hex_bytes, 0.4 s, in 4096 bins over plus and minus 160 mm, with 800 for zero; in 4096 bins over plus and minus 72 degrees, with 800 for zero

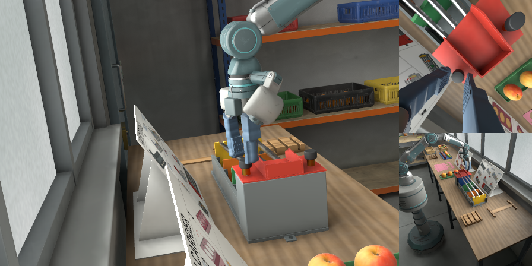R 74 313 995, -1 100 0, 59 1 -80, 32. Base. Camera 1343, -3 24 97, 99 11 0

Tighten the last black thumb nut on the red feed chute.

8977BE7FF8057FD2B0A43800800800
